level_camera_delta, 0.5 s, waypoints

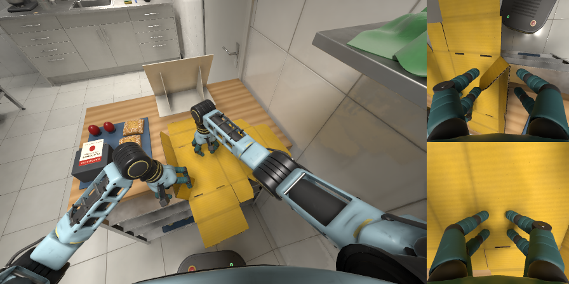R -33 594 422, 0 100 0, -95 0 -31, 27, tips 18 -22 131, 19 20 131, -19 24 131, -19 -23 131. L -121 531 225, 29 95 12, -88 32 -35, 60, tips 19 38 131, 19 -38 131, -19 -39 131, -19 38 132. Base. Head -6 52. Camera 1511, 0 79 62, 100 0 0

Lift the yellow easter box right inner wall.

R501507500500500500503t500499500i500503500m500500501r500501500 L513485424509505452501t500500500i500500500m500500500r500500500
